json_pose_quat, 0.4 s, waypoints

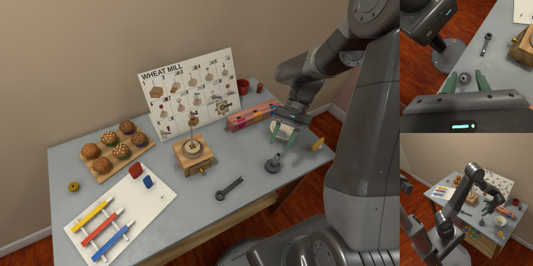R 404 -125 164, -35 42 -84, 76 64 1, 43. Base. Camera 116 281 764, 58 -22 -79, -38 -93 -1
{"arm": {"position": [0.404, -0.125, 0.164], "rotation": [0.256, -0.403, -0.870, -0.124], "gripper": 0.043}, "base": [0.000, 0.000, 0.000]}

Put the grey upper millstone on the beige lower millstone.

{"arm": {"position": [0.396, -0.137, 0.143], "rotation": [0.256, -0.406, -0.869, -0.120]}}
